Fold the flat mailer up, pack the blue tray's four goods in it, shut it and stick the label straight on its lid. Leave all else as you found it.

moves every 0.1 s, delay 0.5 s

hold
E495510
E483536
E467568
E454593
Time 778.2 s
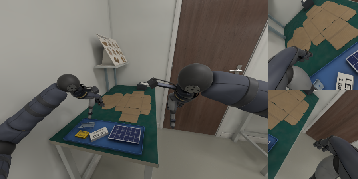C522 R541563330500600500525500597096t515488623i521606624m504606625r487607622l472604602e607536276 L447576357500600500475500403096t515512623i521394624m504394625r487393622l472396602e385574298 E515522

E451599
E458584
E474553
hold
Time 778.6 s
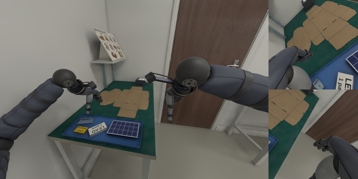C526 R537562332500600500522500598096t515488623i521606624m504606625r487607622l472604602e605534280 L442574356500600500479500402096t515512623i521394624m504394625r487393622l472396602e382572294 E513526

hold
hold
hold
hold
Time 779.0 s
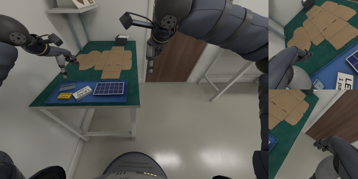C549 R516553340500600500502500600096t515488623i521606624m504606625r487607622l472604602e593525303 L418565345500600500498500400096t515512623i521394624m504394625r487393622l472396602e372563273 E502549

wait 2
B500500495
B500500487
B501500478
R502500500 B501500470
L501500501 B501500462
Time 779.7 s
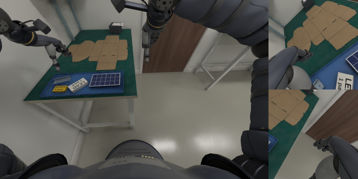C552 R513552341500600500499500600096t515488623i521606624m504606625r487607622l472604602e591524306 L415564343500600500501500400096t515512623i521394624m504394625r487393622l472396602e370562270 E500552

B501500455
L502499500 B501500448
B501500442
R501500500 B501500436
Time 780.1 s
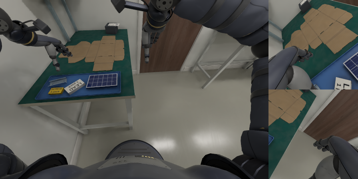C552 R513552341500600500500500600096t515488623i521606624m504606625r487607622l472604602e590524307 L415564344500600500501500400096t515512623i521394624m504394625r487393622l472396602e370562269 E500552

B502500431
B502500426
B502500422
L501500500 B501500420
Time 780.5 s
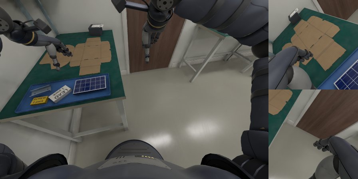C552 R513552341500600500499500600096t515488623i521606624m504606625r487607622l472604602e589524308 L415564344501600500501500400096t515512623i521394624m504394625r487393622l472396602e370562268 E500552

B502500418
B502500417
R501500500 B502500417
B502500418
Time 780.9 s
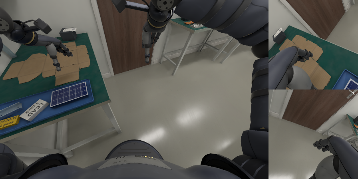C552 R513552341500600500499500600096t515488623i521606624m504606625r487607622l472604602e589524309 L415564344500600500501500400096t515512623i521394624m504394625r487393622l472396602e369562267 E500552

B502500419
B502500421
B501500425
B501500429
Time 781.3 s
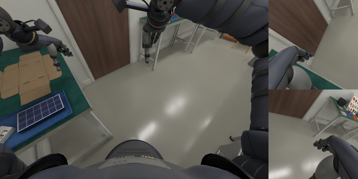C552 R513552341500600500499500600096t515488623i521606624m504606625r487607622l472604602e588524309 L416564344500600500501500400096t515512623i521394624m504394625r487393622l472396602e369562267 E500552

R499499499 B502500434
B502500440
L499500500 B501500446
B501500453
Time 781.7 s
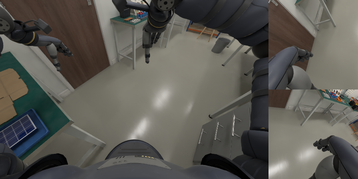C552 R513552341499600500499500600096t515488623i521606624m504606625r487607622l472604602e589524309 L416564344500600500501500400096t515512623i521394624m504394625r487393622l472396602e369562267 E500552

B501500460
R499500500 B501500468
B501500477
L499500499 B500500485
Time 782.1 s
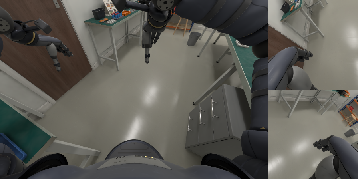C552 R513552341499600500499500600096t515488623i521606624m504606625r487607622l472604602e589524308 L416564344500600500501500400096t515512623i521394624m504394625r487393622l472396602e370562268 E500552

R499500500 L498500499
B502500500
B507500506
B512500510
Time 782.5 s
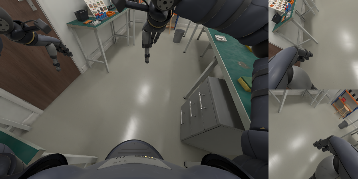C552 R513552341499600500499500600096t515488623i521606624m504606625r487607622l472604602e590524307 L415564344500600500501500400096t515512623i521394624m504394625r487393622l472396602e370562269 E500552

B517500514
B523500518
B528500523
R499500501 B533501527
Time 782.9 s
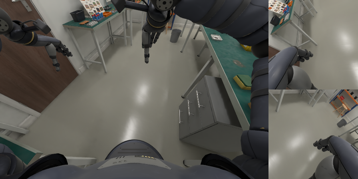C552 R513552341499600500499500600096t515488623i521606624m504606625r487607622l472604602e591524306 L415564344500600500501500400096t515512623i521394624m504394625r487393622l472396602e371562271 E500552

L499501500 B537501531
B542501534
B546501537
R500501501 B551502541
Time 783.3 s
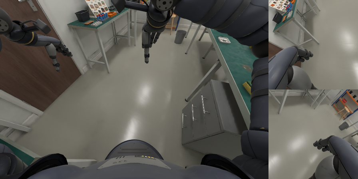C552 R513552341499600500499500600096t515488623i521606624m504606625r487607622l472604602e591524304 L415564344500600500501500400096t515512623i521394624m504394625r487393622l472396602e371562270 E500552

B555502545
B558503547
B561503549
B564503551
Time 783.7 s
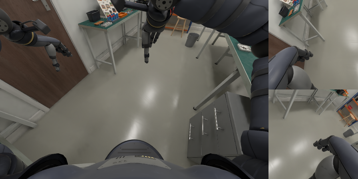C552 R512552341500600500500500600096t515488623i521606624m504606625r487607622l472604602e592524303 L415564343500600500501500400096t515512623i521394624m504394625r487393622l472396602e371562269 E500552

B567503552
B569504555
R499500500 L499500500 B571504557
B572504558
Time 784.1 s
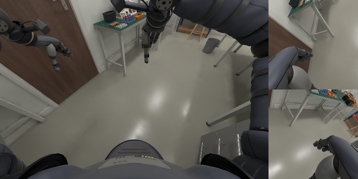C552 R512552341499600500499500600096t515488623i521606624m504606625r487607622l472604602e592524301 L415564343500600500501500400096t515512623i521394624m504394625r487393622l472396602e371562269 E500552

B574504558
B574504559
B575504559
B575505560
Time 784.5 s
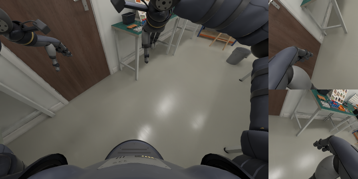C552 R512552341499600500499500600096t515488623i521606624m504606625r487607622l472604602e592524300 L415564343500600500501500400096t515512623i521394624m504394625r487393622l472396602e371562269 E500552

B574505560
B573504557
B572504555
B570504556
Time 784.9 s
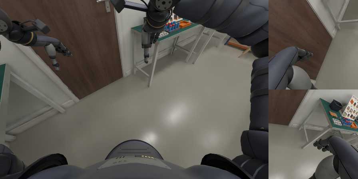C552 R512552341499600500499500600096t515488623i521606624m504606625r487607622l472604602e592524300 L415564343500600500501500400096t515512623i521394624m504394625r487393622l472396602e371562269 E500552

B568504555
B566504552
B563504550
B560503547
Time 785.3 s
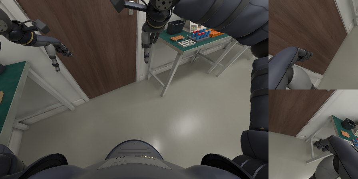C552 R512552341500600500499500600096t515488623i521606624m504606625r487607622l472604602e592524301 L415564343500600500501500400096t515512623i521394624m504394625r487393622l472396602e371562268 E500552

B557503543
B553503541
B549503538
B545502534
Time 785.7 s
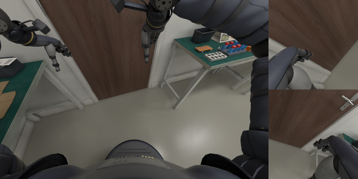C552 R512552341500600500499500600096t515488623i521606624m504606625r487607622l472604602e592524301 L415564343500600500501500400096t515512623i521394624m504394625r487393622l472396602e371562269 E500552

B541502530
B536502526
B531501521
L501499499 B526501516
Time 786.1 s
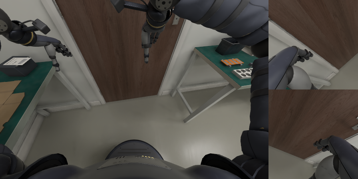C552 R512552341500600500499500600096t515488623i521606624m504606625r487607622l472604602e592524302 L415564343500600500501500400096t515512623i521394624m504394625r487393622l472396602e371562269 E500552

R502499499 L502499500 B520501513
B515501510
B510501506
B505501503
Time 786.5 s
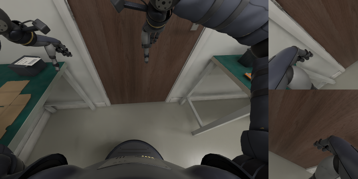C552 R512552341500600500499500600096t515488623i521606624m504606625r487607622l472604602e591524304 L415564343500600500501500400096t515512623i521394624m504394625r487393622l472396602e371562269 E500552

B502501503
B501501510
B503501519
B505501527
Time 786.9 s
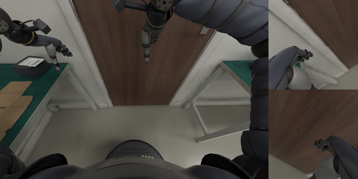C552 R513552341500600500499500600096t515488623i521606624m504606625r487607622l472604602e591524305 L415564344500600500501500400096t515512623i521394624m504394625r487393622l472396602e371562270 E500552

R498500500 L498501500 B507501533
B508501538
B509501544
B510501550
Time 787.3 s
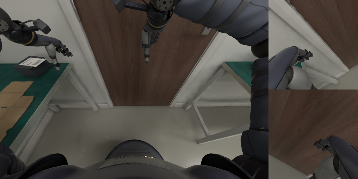C552 R513552341499600500499500600096t515488623i521606624m504606625r487607622l472604602e591524306 L415564344500600500501500400096t515512623i521394624m504394625r487393622l472396602e371562271 E500552

L499500499 B511501556
R499500500 B512501562
R499500500 B513501567
B514502571
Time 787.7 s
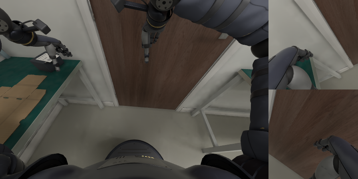C552 R512552341499600500499500600096t515488623i521606624m504606625r487607622l472604602e592524304 L415564343500600500501500400096t515512623i521394624m504394625r487393622l472396602e371562272 E500552

B515502574
B516502576
B516502578
B516502580
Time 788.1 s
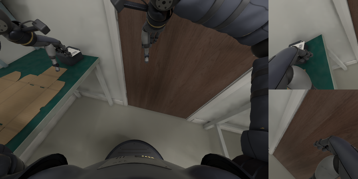C552 R512552341499600500499500600096t515488623i521606624m504606625r487607622l472604602e593524303 L415564343500600500501500400096t515512623i521394624m504394625r487393622l472396602e371562272 E500552

B516502581
B516502581
R499500500 B515502580
B515502579
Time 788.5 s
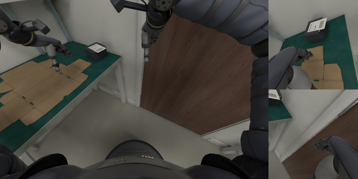C552 R512552341500600500499500600096t515488623i521606624m504606625r487607622l472604602e593524303 L415564343500600500501500400096t515512623i521394624m504394625r487393622l472396602e372562273 E500552

B515502577
B514502573
B513502569
B513502565
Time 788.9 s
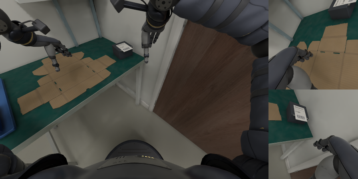C552 R512552341500600500499500600096t515488623i521606624m504606625r487607622l472604602e593524303 L415564343500600500501500400096t515512623i521394624m504394625r487393622l472396602e372562273 E500552

R501500499 B512502561
R501500500 B511502555
B509502549
B508502543
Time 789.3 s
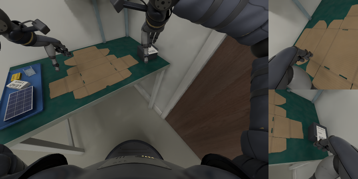C552 R512552341500600500499500600096t515488623i521606624m504606625r487607622l472604602e593524303 L415564343501600500501500400096t515512623i521394624m504394625r487393622l472396602e372562272 E500552

L501499500 B506502537
B505502530
L501500500 B504502523
R501500499 B502502517
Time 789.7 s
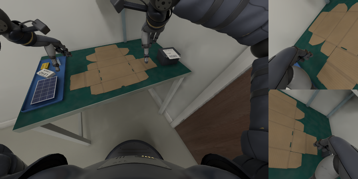C552 R512552341500600500499500600096t515488623i521606624m504606625r487607622l472604602e592524304 L415564343501600500501500400096t515512623i521394624m504394625r487393622l472396602e371562271 E500552

R502500499 L502500501 B500502510
hold
hold
hold
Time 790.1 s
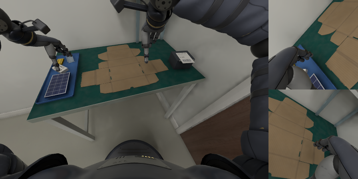C552 R512552341500600500500500600096t515488623i521606624m504606625r487607622l472604602e591524305 L415564343501600500501500400096t515512623i521394624m504394625r487393622l472396602e371562271 E500552

hold
hold
hold
hold
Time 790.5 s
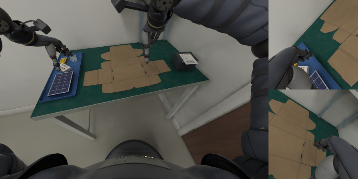C552 R513552341500600500499500600096t515488623i521606624m504606625r487607622l472604602e591524306 L415564344500600500501500400096t515512623i521394624m504394625r487393622l472396602e370562271 E500552

B500500500
hold
Re501499500 Le499498498
Re501497501 Le499496496
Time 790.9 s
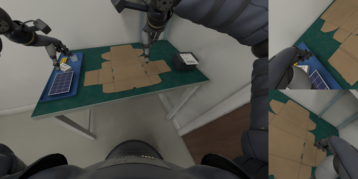C552 R513552341500600500499500600096t515488623i521606624m504606625r487607622l472604602e591524306 L415564344500600500501500400096t515512623i521394624m504394625r487393622l472396602e371562270 E500552

R500501500
Re502496501 L500501500e498493494
Re502494501 Le497490493
Re502492501 Le497488492
Re502493501 Le497489492
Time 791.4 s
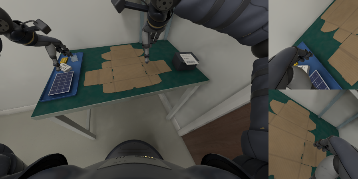C552 R513552341500600500499500600096t515488623i521606624m504606625r487607622l472604602e591524306 L415565344500600500501500400096t515512623i521394624m504394625r487393622l472396602e370562270 E500552

Re502492501 Le497487491
Re502491502 Le497486491
Re502491502 Le497484490
Re502490502 Le497483490
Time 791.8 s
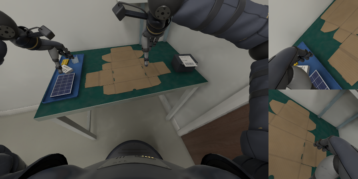C552 R513557341499600500500500600096t515488623i521606624m504606625r487607622l472604602e591527307 L415569344500600500501500400096t515512623i521394624m504394625r487393622l472396602e370563268 E500552

Re502490502 Le497482490
Re502489502 Le497481491
Re502489501 Le497481491
Re502490501 Le498482492
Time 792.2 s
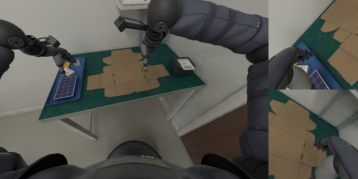C552 R513563341500600500499500600096t515488623i521606624m504606625r487607622l472604602e592530308 L415576344500600500501500400096t515512623i521394624m504394625r487393622l472396602e369565265 E500552

Re502490501 Le498482493
Re501491501 Le499483494
Re501491501 Le499483494
Re501490501 Le499482494
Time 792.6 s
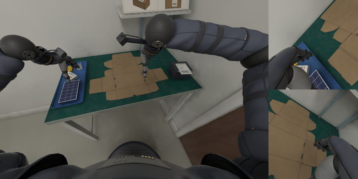C552 R513573341500600500499500600096t515488623i521606624m504606625r487607622l472604602e593535308 L415585344500600500501500400096t515512623i521394624m504394625r487393622l472396602e367566261 E500552

Re501490501 Le499482495
Re501491501 Le499483495
Re500491501 Le500483496
Re500490501 Le500482496
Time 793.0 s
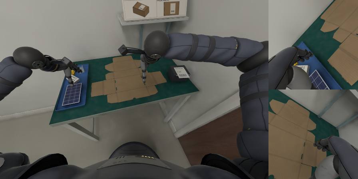C552 R513581341500600500500500600096t515488623i521606624m504606625r487607622l472604602e594539309 L415594344500600500501500400096t515512623i521394624m504394625r487393622l472396602e367567258 E500552

Re500489501 Le500482497
Re500490500 Le500484497
R500499500e500492500 L500499499e500487498
Re500494500 Le500490498
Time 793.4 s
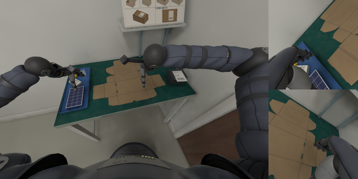C552 R513590341500600500500500600096t515488623i521606624m504606625r487607622l472604602e594544309 L415603344500600500501500400096t515512623i521394624m504394625r487393622l472396602e366568256 E500552

Re500496500 Le501492499
hold
Re500497500 Le500495500
R500499500
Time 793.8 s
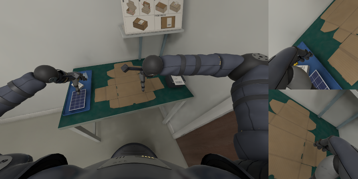C552 R513600341500600500500500600096t515488623i521606624m504606625r487607622l472604602e594549310 L415612344500600500501500400096t515512623i521394624m504394625r487393622l472396602e366570254 E500552

Re500497500 Le500497500
hold
hold
hold
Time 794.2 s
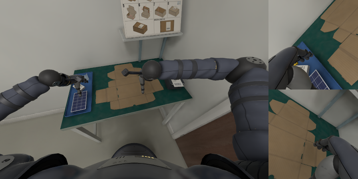C552 R513604341500600500499500600096t515488623i521606624m504606625r487607622l472604602e594551310 L415617344500600500501500400096t515512623i521394624m504394625r487393622l472396602e367571254 E500552

R500500499
R498501497498501503500
R494504493496502507500
R489507488492503511500
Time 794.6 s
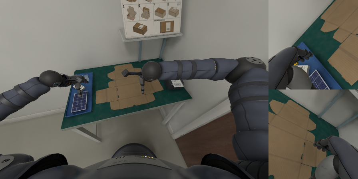C552 R513605341500600500499500600096t515488623i521606624m504606625r487607622l472604602e594551310 L415618344500600500501500400096t515512623i521394624m504394625r487393622l472396602e367571254 E500552

R484508483488505515500
R480508479485507520500e507515495
R477507474481509525500e510518492
R474503470477512528500e512523490
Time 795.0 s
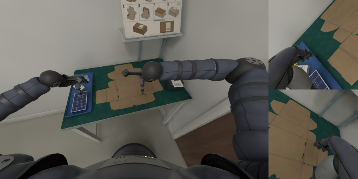C552 R512606340496600498500502600096t515488623i521606624m504606625r487607622l472604602e594552310 L415618344500600500501500400096t515512623i521394624m504394625r487393622l472396602e367571254 E500552

R472496468472515531500e511528488
R472488469468519533500e512527486
R473480472463522535500e514528483
R477471478459524536500
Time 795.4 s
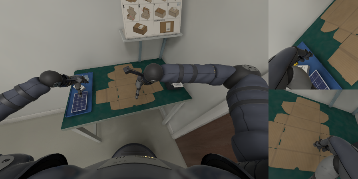C552 R503609332471594480506522597096t515488623i521606624m504606625r487607622l472604602e596558308 L415618344500600500501500400096t515512623i521394624m504394625r487393622l472396602e367572254 E500552

R485463486454526537500
R494458496449528538500
R504456508445529538500
R516458520442529538500
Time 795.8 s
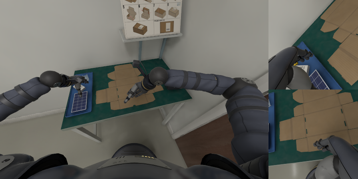C552 R489605317427555460508565576096t515488623i521606624m504606625r487607622l472604602e601569303 L415618344500600500501500400096t515512623i521394624m504394625r487393622l472396602e367571254 E500552

R528463531439529538500
R541473539437528539500
R552485543437527540500e517518458
R560495544439527542500
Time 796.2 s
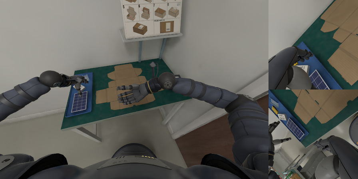C552 R483586314403483483480597516096t515488623i521606624m504606625r487607622l472604602e608582293 L415618344500600500501500400096t515512623i521394624m504394625r487393622l472396602e367571254 E500552

R563501541445526544500
R560504537454525543500
R554506531462524539500e494522475
R548510525467523535500e489523480
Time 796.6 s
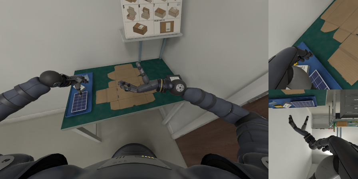C552 R498571331433452557427555460096t515488623i521606624m504606625r487607622l472604602e616591278 L415618344500600500501500400096t515512623i521394624m504394625r487393622l472396602e367571254 E500552

R544518519470521531500e486524482
R541526512471520527500e485524482
R537533505471518524500e485523482
R532537498471515521500e485521481
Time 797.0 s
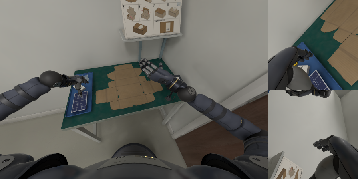C552 R526573350484490598406471482096t515488623i521606624m504606625r487607622l472604602e620597263 L415618344500600500501500400096t515512623i521394624m504394625r487393622l472396602e366571254 E500552

R526539491472512519500e485518481
R521539485473510517500e487515481
R516537481474509516500e488513483
R512534479476507514500e490510484
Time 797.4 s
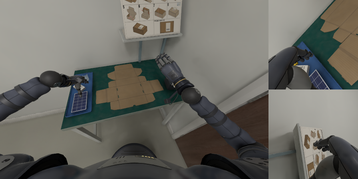C552 R546584357509534593429436530096t515488623i521606624m504606625r487607622l472604602e616606254 L415618344500600500501500400096t515512623i521394624m504394625r487393622l472396602e367571254 E500552

R509531478478505512500e492508485
R507527479481504510500e493506487
R505522480483504509500e495504489
R503517482486503507500e496503491
